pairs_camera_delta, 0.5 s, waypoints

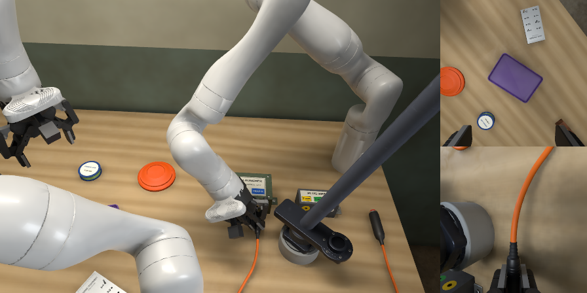R 87 188 864, 49 63 60, -87 31 39, 12. L -344 5 699, -1 70 71, -71 50 -50, 85. Camera 794, 1 -70 -71

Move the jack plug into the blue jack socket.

R: position x=+0 y=-6 z=+7 grip=-12 | L: position x=+0 y=+0 z=+0
